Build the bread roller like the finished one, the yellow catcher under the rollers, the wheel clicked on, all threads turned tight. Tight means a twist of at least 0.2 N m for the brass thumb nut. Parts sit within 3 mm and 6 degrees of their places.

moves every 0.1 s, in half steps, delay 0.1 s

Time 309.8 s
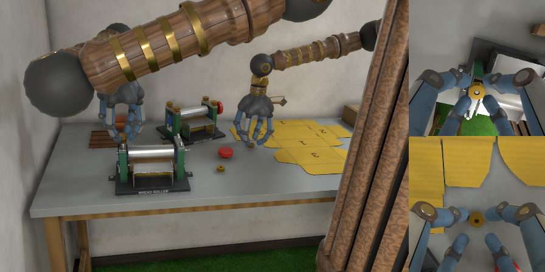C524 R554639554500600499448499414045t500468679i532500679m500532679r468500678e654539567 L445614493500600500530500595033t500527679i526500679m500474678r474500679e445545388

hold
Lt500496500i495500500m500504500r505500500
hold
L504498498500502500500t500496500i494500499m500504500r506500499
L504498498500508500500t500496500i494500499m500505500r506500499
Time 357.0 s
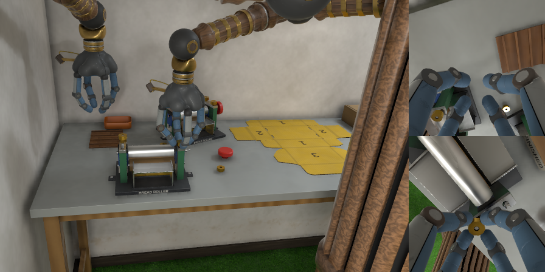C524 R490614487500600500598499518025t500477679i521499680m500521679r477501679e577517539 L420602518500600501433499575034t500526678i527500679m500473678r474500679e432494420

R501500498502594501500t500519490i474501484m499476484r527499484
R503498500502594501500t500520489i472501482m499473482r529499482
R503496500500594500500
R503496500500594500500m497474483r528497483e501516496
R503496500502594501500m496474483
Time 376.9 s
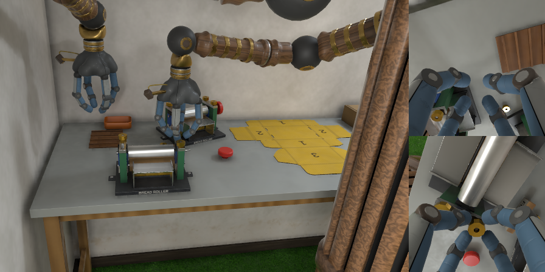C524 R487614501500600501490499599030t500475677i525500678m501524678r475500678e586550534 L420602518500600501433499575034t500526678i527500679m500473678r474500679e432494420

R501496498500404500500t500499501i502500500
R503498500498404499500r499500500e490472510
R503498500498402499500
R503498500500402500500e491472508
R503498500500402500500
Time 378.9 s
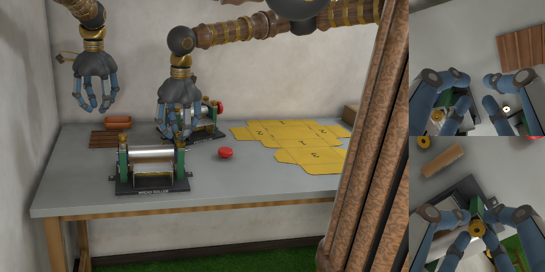C524 R487614501500600501559500419033t500474679i527500678m501526679r473500679e582525542 L420602518500600501433499575034t500526678i527500679m500473678r474500679e432494420

R503498500500408500500e493488496
R503498497500408500500
R504496498500408500500
R503498500500406500500e493486496
R503498500500410500500e488474495
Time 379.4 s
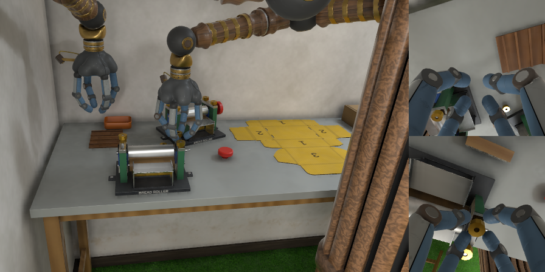C524 R487614501500600501600500495033t500474679i527500678m501526679r473500679e581521542 L420602518500600501433499575034t500526678i527500679m500473678r474500679e432494420

R503498500500440500500
R503498500500476500500
hold
hold
Rt500501500i499500500m499499500r501500500
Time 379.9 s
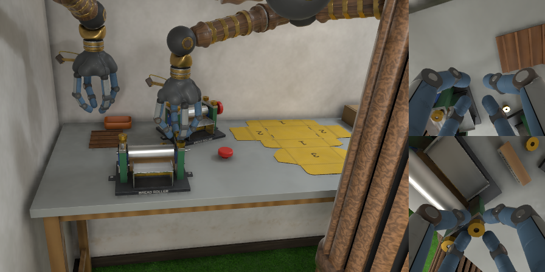C524 R487614502500600501595500531033t500474679i527500678m501526679r474500679e580519542 L420602518500600501433499575034t500526678i527500679m500473678r474500679e432494420

R503498497500502500500t500504500i496500500m499495500r505500500
R503498497500506500500t500504500
R503498500500516500500t500504500i496500500m500495500r505500500
R503498500500548500500t500504500i496500500m500495500r505500500e500504497
R503498500500578500500t500499500i496500500m500499500r502500500
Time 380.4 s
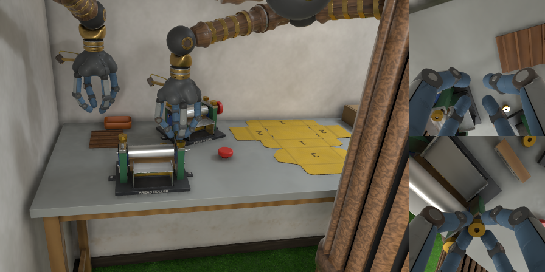C524 R487614501501600500599499513024t500478679i522500679m500521679r478500679e580520542 L420602518500600501433499575034t500526678i527500679m500473678r474500679e432494420

R503498500502590501500t500499500i495500500r500500499
R503498500502594501500t500502499i498500499m500496498r504500498
R504498498502594501500t500510496i489501494m500486493r514499493
R503498497500594500500t500516492i481501488m500477487r523499487
R501498498500594500500t500517490i477501485m500474484r527499484e498516493
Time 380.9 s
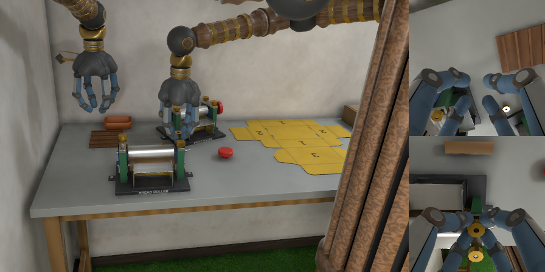C524 R487614501501600500573500432020t500480678i519499678m501519679r480501679e581525542 L420602518500600501433499575034t500526678i527500679m500473678r474500679e432494420

R503498500502594501500m499475485
R503496500502594501500t500516491r525499485e501512496
R503496500500594500500
R503496500500594500500i478501487e498514493
R503496500502594501500
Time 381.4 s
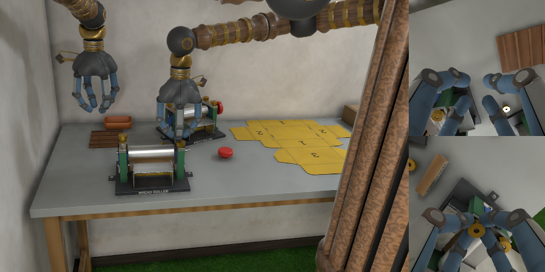C524 R487614501500600500492500400019t500480678i519499678m500519679r480501679e582528541 L420602518500600501433499575034t500526678i527500679m500473678r474500679e432494420

R503496500502594501500e498514493
R503496500500594500500
R503496500500594500500e496514492
R503496500500594500500
R503496500502594501500
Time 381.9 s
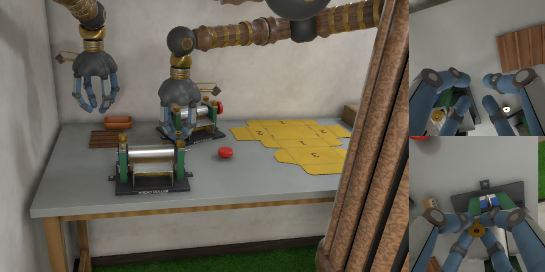C524 R487614501500600500417500444019t500480678i519499678m501519679r480501678e583533541 L420602518500600501433499575034t500526678i527500679m500473678r474500679e432494420

R503496500502594501500e499516492
R503496500500594500500
R503496500500594500500e498516490
R503496500500594500500
R504496498500594500500e499518489
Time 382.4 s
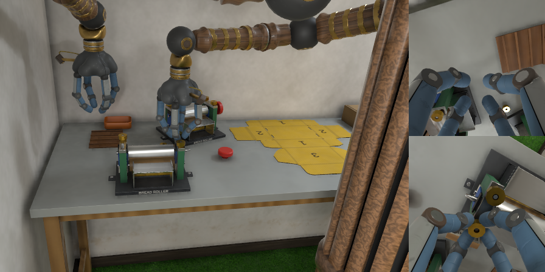C524 R487614501500600500405500530019t500480678i519499678m501519679r480501678e584538539 L420602518500600501433499575034t500526678i527500679m500473678r474500679e432494420

R506496499502596501500
R504496498502598501500e499520489
R504496498500598500500
R504496498500598500500
R504496498502598501500e499520486
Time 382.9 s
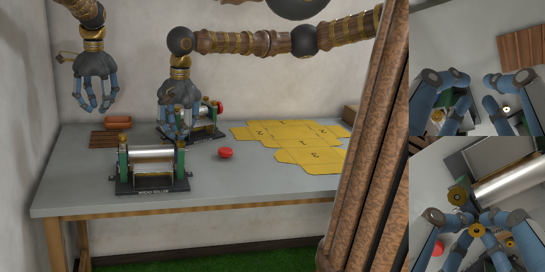C524 R487614501500600500467500595019t500480678i519499678m501519679r480501678e585545536 L420602518500600501433499575034t500526678i527500679m500473678r474500679e432494420

R504496498502598501500
R504496498500598500500e501522486
R504496498500600500500
R504496498502600501500e498524483
R504494498502598501500
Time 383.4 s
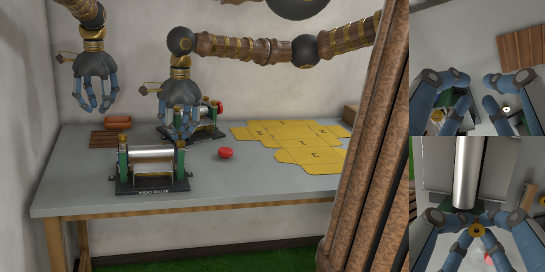C524 R487614501500600500558500582019t500480678i519499678m501519679r480501678e586552533 L420602518500600501433499575034t500526678i527500679m500473678r474500679e432494420

R504494498500574500500e498528475
R504496498500536500500
hold
hold
Rt500513493i484501491m499481489r519500489
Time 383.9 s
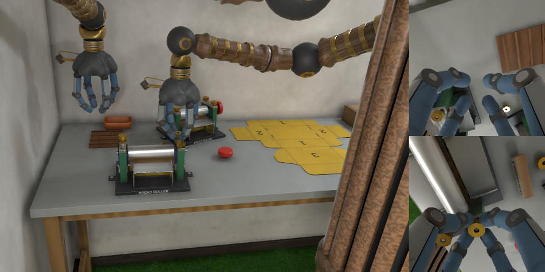C524 R487614501500600500582500557019t500480678i519499678m501519679r480501678e587557530 L420602518500600501433499575034t500526678i527500679m500473678r474500679e432494420

Rt500504498i494500497m500493497r507500497
R504494498502492501500t500499500i501500500m500501500r499500500
R504496498500482500500t500499500i501500500m500501500r499500500
R501496498500450500500t500499499i501500499m500502499r498500499
R501496498500418500500t500498499i501500499m500502499r498500499e491472514
R503498500500404500500t500496500i504500500m500506500r495500500
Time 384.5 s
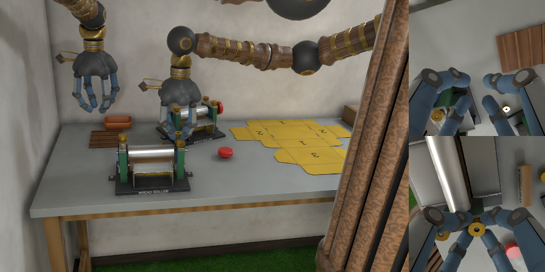C524 R487614501500600501556499583025t500477678i522499678m501522679r478500678e586554532 L420602518500600501433499575034t500526678i527500679m500473678r474500679e432494420

R503498500500402500500t500496500i505500500m500506500e493468515
R504498498500400500500m500504500
R504498498500400500500t500499500
R504498498498402499500m499500500e490472510
R501496498498402499500
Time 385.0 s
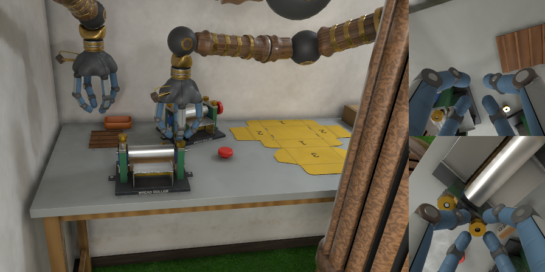C524 R487614501500600501466499594034t500473678i527499678m500527678r474500679e586546536 L420602518500600501433499575034t500526678i527500679m500473678r474500679e432494420

R502498501500402500500e492472509
R503498500500402500500
R504496498498404499500e491472505
R503498497498404499500
R503498500500406500500
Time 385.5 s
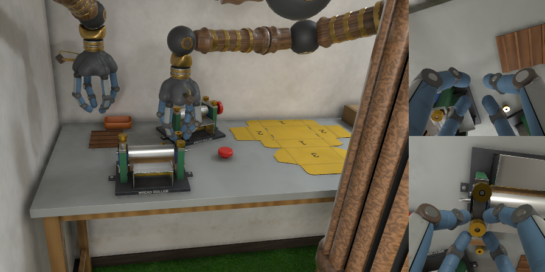C524 R487614501500600500404500529034t500473678i527499678m500527678r474500679e585539539 L420602518500600501433499575034t500526678i527500679m500473678r474500679e432494420

R501498498500406500500e490478502
R503498500500406500500
R504498498500406500500e490478502
R504498498500406500500
R501496498500406500500e486466501
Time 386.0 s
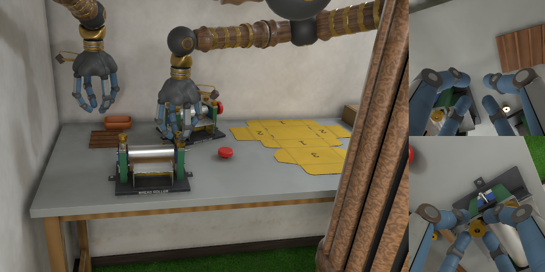C524 R487614501500600500418500443034t500473678i527499678m500527678r474500679e584534541 L420602518500600501433499575034t500526678i527500679m500473678r474500679e432494420

R501498498500406500500
R503496500500406500500e490478500
R504498498500408500500
R503498500500408500500
R503498500500406500500e493488496
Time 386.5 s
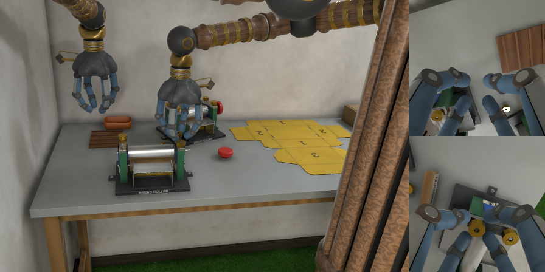C524 R487614501500600500494500400034t500473678i527499678m500527678r474500679e582528542 L420602518500600501433499575034t500526678i527500679m500473678r474500679e432494420

R503496497500406500500
R504498498500406500500e490484497
R504500498500406500500
R503496500500406500500
R503498500500406500500e491490495
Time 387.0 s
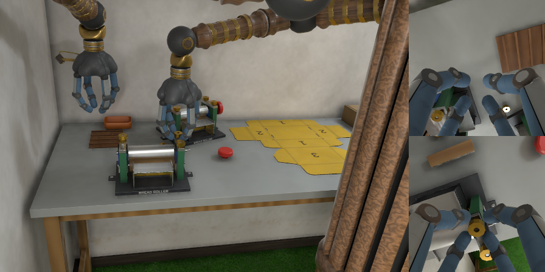C524 R487614501500600500574500433034t500473678i527499678m500527678r474500679e581524542 L420602518500600501433499575034t500526678i527500679m500473678r474500679e432494420

R503498500500406500500
R503498500500406500500e491488495
R504498498500406500500
R501496498500406500500e491480495
R503498500500428500500
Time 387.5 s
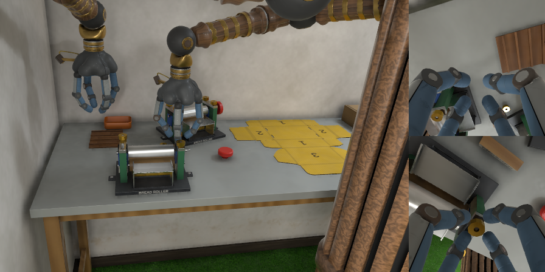C524 R487614501500600501599500517034t500473678i527499678m500527678r474500679e580519542 L420602518500600501433499575034t500526678i527500679m500473678r474500679e432494420

R503498500500466500500
hold
hold
hold
Rt500504500i497501500m500496500r505500500
R503498497500502500500
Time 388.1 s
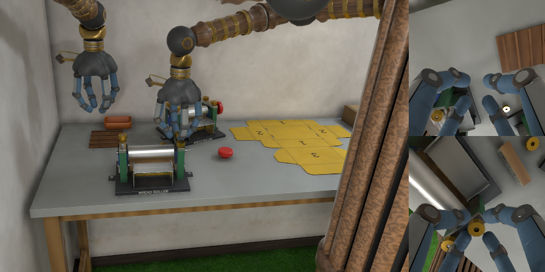C524 R487614501500600501595499532033t500474678i527500678m500526679r475500679e580519542 L420602518500600501433499575034t500526678i527500679m500473678r474500679e432494420

R504498498500506500500t500504500i496500500m500496500r505500500
R503498500500516500500t500504500i496500500m500495500r505500500e494498495
R503498500502546501500t500499500r505500500
R503498500502578501500i496500500m500495500r500500499e498508496
R503498500499592502500i496500500m500500499
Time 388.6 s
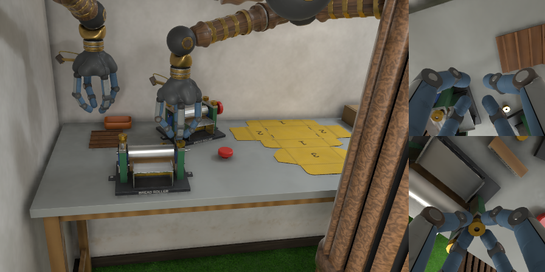C524 R487614501500600501600500497024t500477679i522500679m500520679r479501680e580519542 L420602518500600501433499575034t500526678i527500679m500473678r474500679e432494420

R503498500499594502500i495500500m500501500r499499499
R501500498500594500500t500504499i495500497m499493497r509499497
R503498497500594500500t500510495i486501492m500483492r518499492
R503498497502594501500t500515492i478501486m500475486r526499486
R503498500502594501500t500515491i477501485m499475485r526499484e495514493
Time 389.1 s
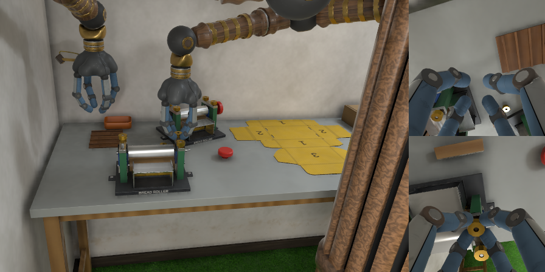C524 R487614501500600500560500420020t500479677i520499678m501519678r480501679e582524542 L420602518500600501433499575034t500526678i527500679m500473678r474500679e432494420

R503498500500594500500r525500485
R502498501500594500500i478501486m499477486e498514493
R503496500500594500500t500513493
R503496500500594500500e494510492
R503496500501594498500
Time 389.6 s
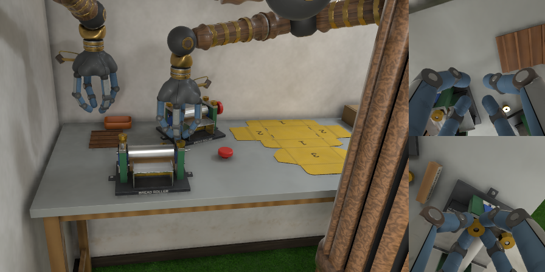C524 R487614501500600500475500403020t500479677i519499678m501518678r480501679e582528542 L420602518500600501433499575034t500526678i527500679m500473678r474500679e432494420

R503496500503594500500
R504496501502594501500e498516493
R504496501500594500500
R504496501500594500500e496514492
R504496501500594500500
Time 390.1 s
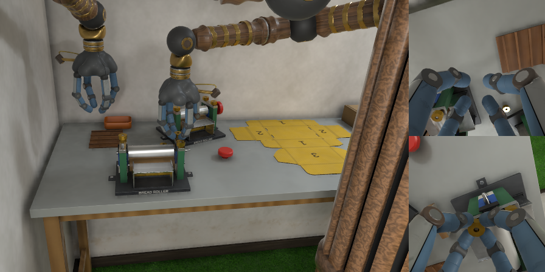C524 R487614501500600500409500459020t500479677i519499678m501518678r481501679e583532541 L420602518500600501433499575034t500526678i527500679m500473678r474500679e432494420

R506496499500594500500e499518492
R506496499500594500500
R506496499500592500500e495514491
R506496499500594500500
R506496499500596500500
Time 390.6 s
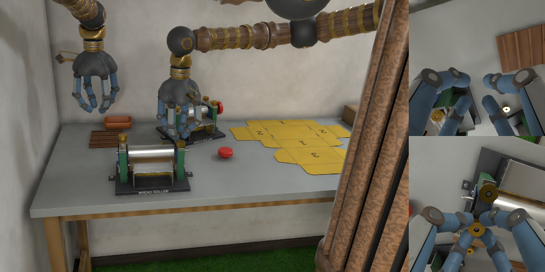C524 R487614501500600500411500546020t500479677i520499678m501518678r481501679e584537539 L420602518500600501433499575034t500526678i527500679m500473678r474500679e432494420

R504496498500598500500e499518489
R504496498500598500500
R504496498500598500500
R505496497500598500500e497520487
R504496498502598501500
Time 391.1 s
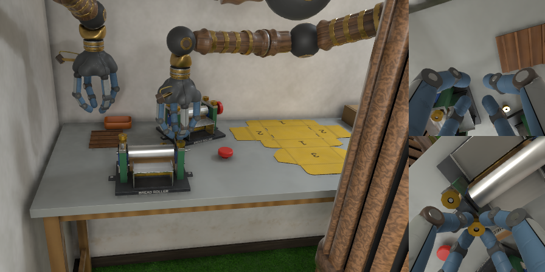C524 R487614502500600500485500599020t500479677i520499678m501518678r481501679e585544537 L420602518500600501433499575034t500526678i527500679m500473678r474500679e432494420

R504496498502598501500
R504496498500598500500e498524483
R503496497500598500500
R503496497502598501500
R504496498502576501500t501513493i478502487r525500485
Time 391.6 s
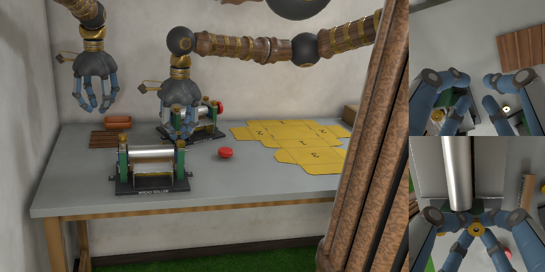C524 R487614502501600500571499571020t500479677i519499678m501518678r481501679e586552533 L420602518500600501433499575034t500526678i527500679m500473678r474500679e432494420

R503496497502536501500
hold
Rm498476485
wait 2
Rt501510495i483501491m498482490r520500489
R503496497500498500500t500503498i494500497m499494497r507500497
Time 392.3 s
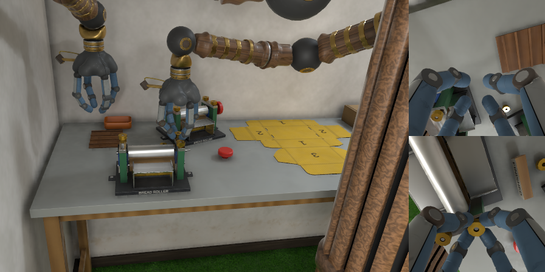C524 R487614501500600501581499559020t500479677i520499678m501518678r481501679e586553532 L420602518500600501433499575034t500526678i527500679m500473678r474500679e432494420

R503496497500494500500t500499500i501500500m500501500r499500500
R503496500500484500500t500499500r499500500
R503496500500452500500t500498499i501500499m500501499r498500499
R503498500500418500500t500498500i502500499m500501499r498500499
R504498498500404500500t500497500i503500499m500503499r497500499e494472513
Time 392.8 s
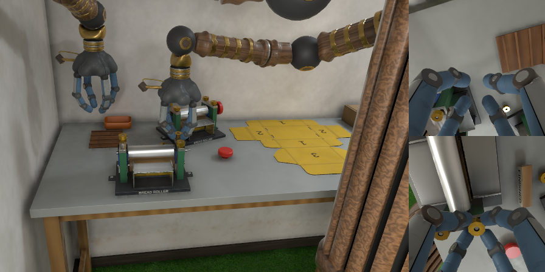C524 R487614501501600501555499584025t500477677i522500678m501521679r478500679e586551533 L420602518500600501433499575034t500526678i527500679m500473678r474500679e432494420

R504498498500402500500t500499500i503499500r498500500
R503498500500402500500i502499500m501502500e493470512
R503498500498402499500t500500501i502500501m500504501r497500501
R503496500498402499500t500499501e492472509
R503498500498402499500t500498501
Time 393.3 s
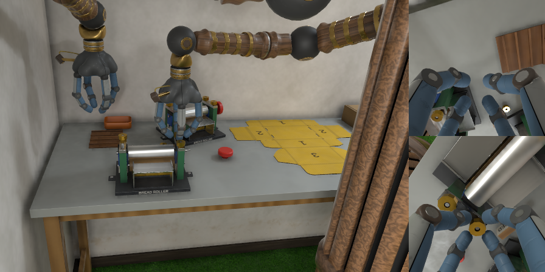C524 R487614501500600501465499594032t500475678i526499678m501526679r474500679e585543537 L420602518500600501433499575034t500526678i527500679m500473678r474500679e432494420

R503498500500402500500i501501500e492474506
R501498498500402500500
R503498500498404499500
R503498497498404499500e490476502
R503498500500406500500m499500500
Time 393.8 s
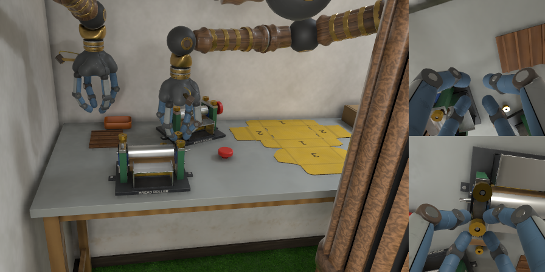C524 R487614501500600501404500528034t500473678i527500678m501527679r474500679e584537539 L420602518500600501433499575034t500526678i527500679m500473678r474500679e432494420

R503496500500406500500
R504498498500406500500e492480501
R503498497500406500500e487466503
R501498498500408500500e487466503
R503496500498408499500
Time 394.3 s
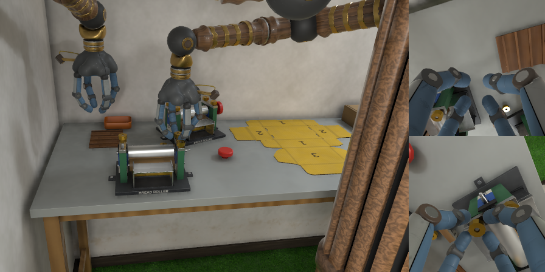C524 R487614501500600501418500442034t500473678i527500678m500527679r474500679e583530541 L420602518500600501433499575034t500526678i527500679m500473678r474500679e432494420

R503496500498406499500e491484498
R504498498500406500500
R504498498500406500500
R504498498500406500500e494486498
R501498498500406500500
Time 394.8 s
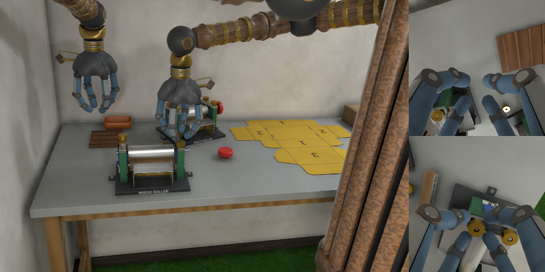C524 R487614501500600500495500400034t500473678i527500678m500527679r474500679e582526542 L420602518500600501433499575034t500526678i527500679m500473678r474500679e432494420

R501498498500406500500
R503498500500408500500e493488496
R503498500500408500500
R503498500500406500500e493488496
R504498498500406500500
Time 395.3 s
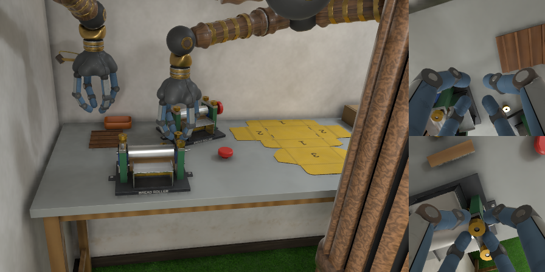C524 R487614501501600500575500433034t500473678i527500678m500527679r474500679e581522542 L420602518500600501433499575034t500526678i527500679m500473678r474500679e432494420

R503496500500406500500
R503498500500406500500e497492497
R503498500500406500500
R504498498500406500500e493482496
R504498498500428500500e493480496
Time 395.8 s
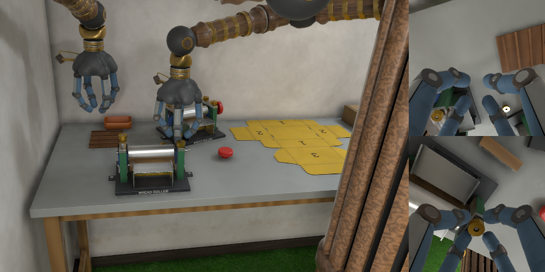C524 R487614501501600501598499517034t500473678i527500678m500527679r474500679e580519542 L420602518500600501433499575034t500526678i527500679m500473678r474500679e432494420

R501498498499466502500
R501498498
hold
hold
Rt500504501i496500501m500495500r505500500
R504498498500502500500
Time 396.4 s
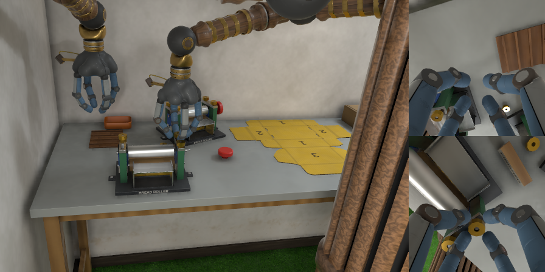C524 R487614501500600500595500532034t500474679i527500678m500527679r474500679e580518542 L420602518500600501433499575034t500526678i527500679m500473678r474500679e432494420

R504498498500506500500t500505500i495500500m500495500r506500500
R503498500500516500500t500506500i494500500m500494500r506500500
R503498500500548500500t500501500i494500500m500495500r506500500e494500495
R503498500500578500500t500503498i497500498m500497498r504499498
R503498500502592501500t500509494i488501492m500489493r513498492
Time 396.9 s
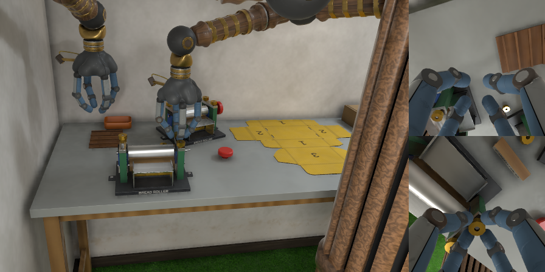C524 R487614501500600500600500506023t500478680i521499680m500520680r480502681e580518542 L420602518500600501433499575034t500526678i527500679m500473678r474500679e432494420

R503500500502594501500t500516492i479501487m500480488r521497487e497512495
R503498500500594500500t500518490i476501485m499477486r526497484e501534493
R503496500500594500500m499477486r525496485e509556492
R503496500500594500500
R503496500500592500500i477502486r525495485
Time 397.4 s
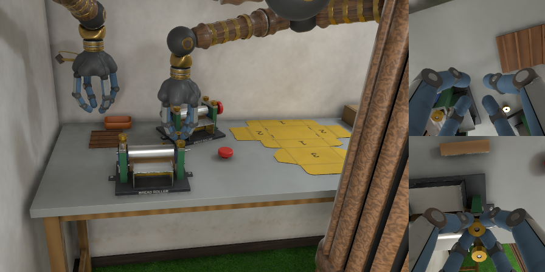C524 R487614501500600500567500426019t500480678i520499678m500519678r481502679e582527542 L420602518500600501433499575034t500526678i527500679m500473678r474500679e432494420

R503496500503592500500e496514492
R503496500503594500500
R504496498500594500500e498512493
R504496501500594500500
R506496499500594500500
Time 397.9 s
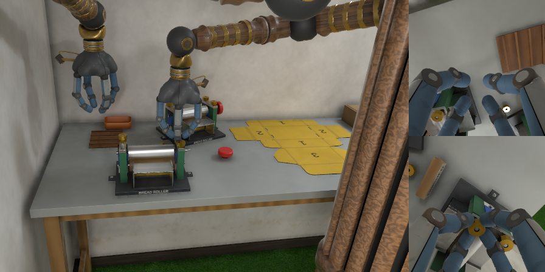C524 R487614501500600500484500401019t500481678i520500678m500519678r481502679e583532541 L420602518500600501433499575034t500526678i527500679m500473678r474500679e432494420

R504496498500594500500e499518492
R504496498500592500500
R504496498502592501500m498477486r525492484e496512492
R506496499500594500500i477503486r525488484
R506494499500596500500i477504487r524484485
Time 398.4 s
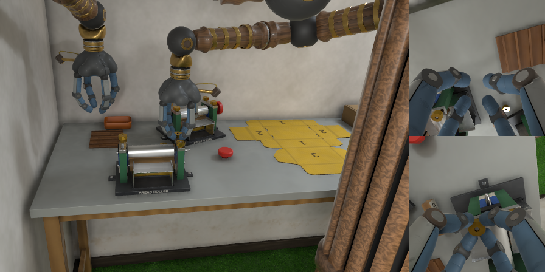C524 R487614501500600501413500450019t500480678i520499678m500519678r482506678e584537540 L420602518500600501433499575034t500526678i527500679m500473678r474500679e432494420

R504496498500598500500e496516489
R504496498500598500500
R504496498500598500500
R504496498500598500500e499522486
R505496497500598500500i477503486r525487485
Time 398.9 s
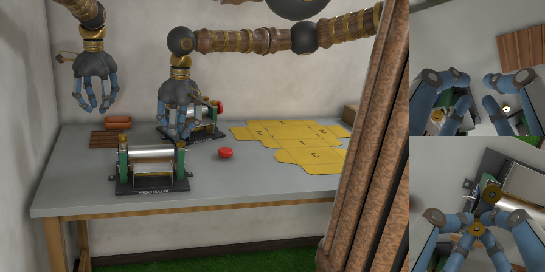C524 R487614502500600500408500540019t500480679i520500678m500519678r481504679e585543537 L420602518500600501433499575034t500526678i527500679m500473678r474500679e432494420

R504496498500598500500
R505496497502596501500e499520486
R505496497502596501500
R504496498502598501500
R504496498502598501500e497524482
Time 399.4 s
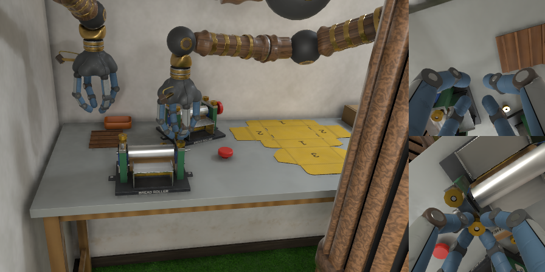C524 R487614502500600500477500597019t500480679i520501678m499519678r481498679e586551534 L420602518500600501433499575034t500526678i527500679m500473678r474500679e432494420

R503496497502598501500m499478487r525494485
R503496497502598501500e497522482
R503496497502598501500
R504496498502598501500i477501486r525495484e497522479
R501496498502570501500
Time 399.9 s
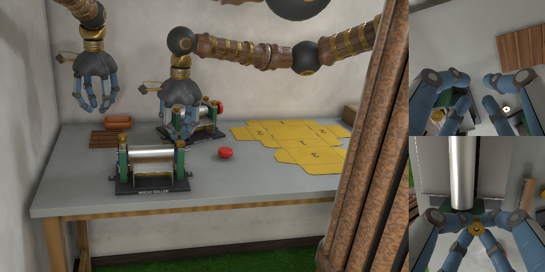C524 R487614501501600500565499576019t500480679i520499679m501518678r481502679e587558529 L420602518500600501433499575034t500526678i527500679m500473678r474500679e432494420

R501496498i476504486m497479487r526487483
R501496498502506501500
Ri477505486r526483483
Rt500516491i479504487m497482489r525488484
Rt500507496i490502495m499492495r511493494
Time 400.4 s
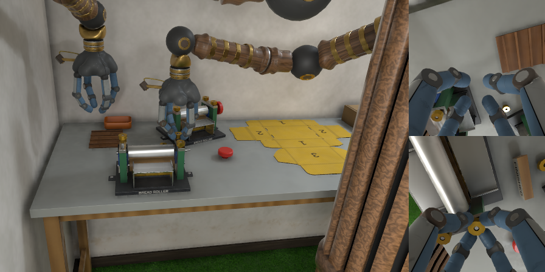C524 R487614501502600500580499560019t500479679i520499679m500518678r481506679e586558528 L420602518500600501433499575034t500526678i527500679m500473678r474500679e432494420

Rt500499500i500499500m500501500r499500500
R501496498500496503500t500499500i501500500
R501496498500490503500t500498500i502500500m500501500r498500500
R504496498502464501500i502500499m500501499r498500499
R504498498500428500500t500496500i504500500m500503499r497500500e494476513
R503498500500406500500i504500500m500505500r495497500
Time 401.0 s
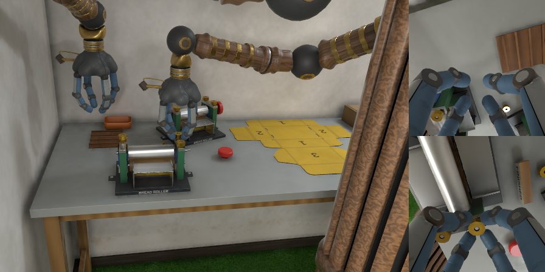C524 R487614501500600501565499576025t500477679i523499679m500522678r478506679e587556530 L420602518500600501433499575034t500526678i527500679m500473678r474500679e432494420

R503498500500402500500i504501500m500506500r496496500e493468518
R504498498498402499500i502501500m500504501r497496500
R503498500498402499500m500501500r499497500e491470514
R503498500500402500500
R503496500500404500500e493470512
